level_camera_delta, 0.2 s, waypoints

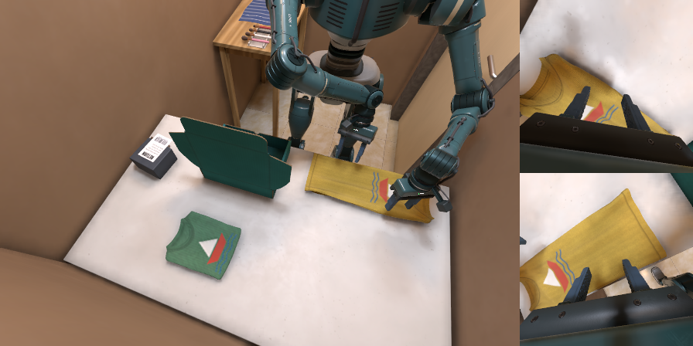R 281 741 484, -14 90 -42, -81 14 57, 57. L 408 749 294, -7 99 -15, -99 -9 -10, 57. Base. Camera 832, -4 87 49, 100 4 0

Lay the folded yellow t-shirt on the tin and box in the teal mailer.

R528510496499486506500 L481508512501515498500 B500500500
